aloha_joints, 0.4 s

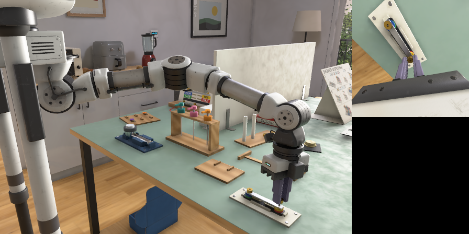R joints 29 99 108 64 73 79 -162, 568 -554 901, -1 1 -100, 95 -32 -1, 15. Torso joints 662. Base. Camera -53 -832 1317, 65 70 -30, 73 -68 -1
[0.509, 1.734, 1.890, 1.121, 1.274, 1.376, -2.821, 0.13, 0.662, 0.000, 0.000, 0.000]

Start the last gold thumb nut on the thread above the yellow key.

[0.509, 1.731, 1.899, 1.124, 1.272, 1.365, -2.903, 0.00, 0.661, 0.000, 0.000, 0.000]
